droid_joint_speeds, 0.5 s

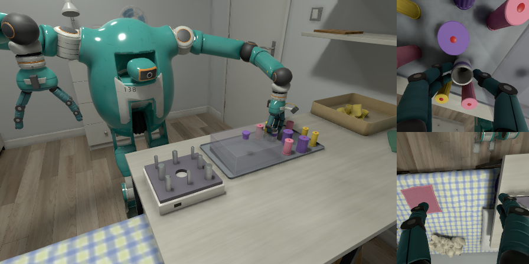R joints 83 88 -65 119 103 -90 -40, 377 -311 1034, 0 0 -100, 0 100 0, 126, tips 0 -75 146, 12 74 147, -12 74 147. L joints 40 78 -40 87 -98 81 -52, 434 484 851, 1 0 -100, 38 -93 0, 35, tips 0 26 146, 12 -26 147, -12 -26 147. Torso joints 486. Base. Camera 1099 -186 1310, -80 38 -46, 43 91 0

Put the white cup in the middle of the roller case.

[0.00, 0.00, 0.00, 0.00, 0.00, 0.00, 0.00, 0.00, 0.000, 0.000, 0.000, 0.000, 0.000, 0.000, 0.000, 0.000, 0.000, 0.04, 0.06, 0.03, 0.06, 0.06, 0.08, 0.03, 0.86, 0.000, -0.014, -0.005, 0.000, 0.009, -0.003, 0.000, 0.009, -0.003, 0.000, 0.000, 0.000, 0.000]
